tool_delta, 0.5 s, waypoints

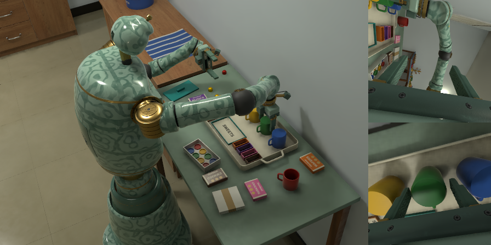R 241 1251 1330, 1 100 1, 41 1 -91, 76. L 33 1064 1504, 42 0 -91, 0 -100 0, 84. Base. Camera 2110, -7 67 74, 100 10 0

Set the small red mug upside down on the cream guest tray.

R499477462500500507500 L500500500
